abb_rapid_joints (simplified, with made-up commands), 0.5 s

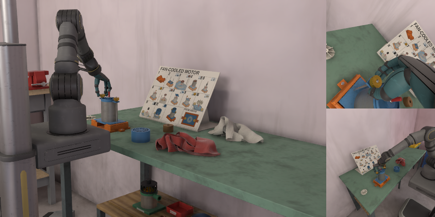R joints -54 24 -6 99 -38 38 73, 432 333 156, -3 -1 -100, 100 5 -3, 29, tips 13 18 104, 20 59 106, 6 59 105. Torso joints 591. Base. Camera -620 -1223 463, 67 72 -20, 73 -68 1
MoveAbsJ [-53.9,24.1,-5.9,99.0,-38.5,37.7,72.8], v10, fine, tool0;
g_MoveTo 28.6;
Set_thumb [13.3,17.8,104.4];
Set_index [19.7,58.8,106.1];
Set_middle [5.7,59.1,105.5];
Set_torso [591.1];
Set_base [0.0,0.0,0.0];

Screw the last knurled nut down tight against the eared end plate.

MoveAbsJ [1.6,30.7,45.2,99.7,-9.2,26.1,-23.5], v500, fine, tool0;
g_MoveTo 28.5;
Set_thumb [12.9,18.8,104.4];
Set_index [19.7,59.8,105.1];
Set_middle [5.6,59.3,105.4];
Set_base [0.1,-0.1,0.0];
